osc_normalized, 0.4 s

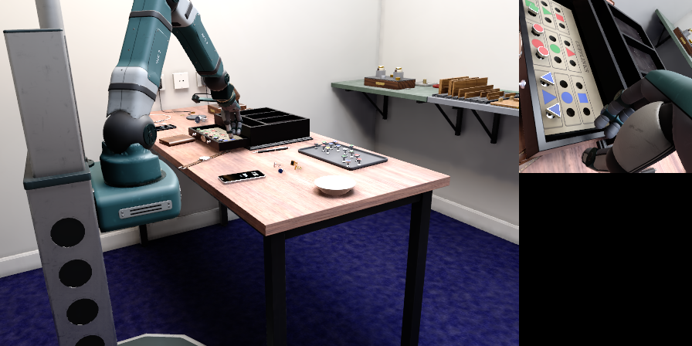R 460 400 71, 7 1 -100, 69 73 6, 25, tips 15 27 124, 21 67 125, 4 66 125. Base. Camera -80 -1011 419, 39 87 -31, 91 -42 -3

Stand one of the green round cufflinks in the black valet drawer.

[0.429, -0.387, -0.003, -0.004, -0.004, -0.249, 0.48, 0.000, 0.000, 0.000, 0.000, 0.000, 0.000, 0.000, 0.000, 0.000, 0.000, 0.000, 0.000]
